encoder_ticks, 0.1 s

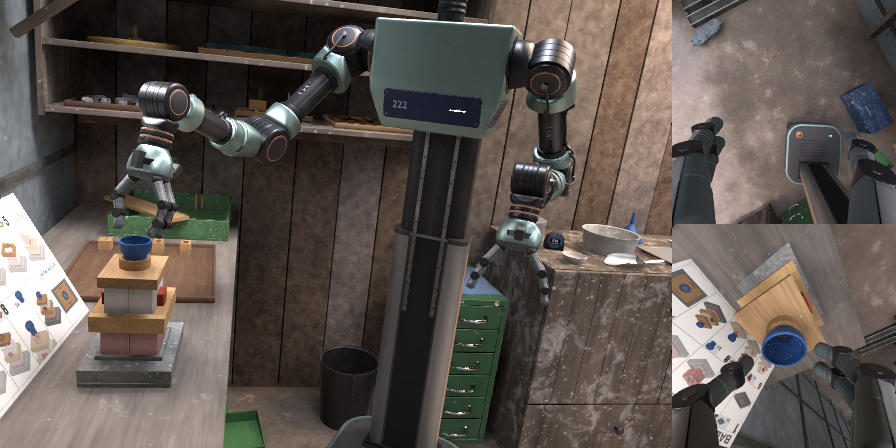R joints 37 20 74 20 -94 -97, 651 -385 1072, 31 1 -95, -3 100 1, 66, tips 0 -42 145, 12 41 147, -12 41 146. L joints -41 8 142 4 -84 97, 271 250 976, 30 0 -95, 0 -100 0, 126, tips 0 75 145, 12 -74 147, -12 -74 147. Torso joints 880. Base. Camera 1428 316 1377, -90 -36 -26, -39 91 10
2468,2277,2888,2274,983,946,66,0,-42,145,12,41,147,-12,41,146,1583,2141,3665,2097,1097,3146,126,0,75,145,12,-74,147,-12,-74,147,880,0,0,2048

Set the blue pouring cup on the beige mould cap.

2416,2298,3005,2303,922,984,66,0,-43,145,12,42,147,-12,40,146,1582,2141,3666,2096,1097,3146,126,0,75,145,12,-74,147,-12,-74,147,880,0,0,2048
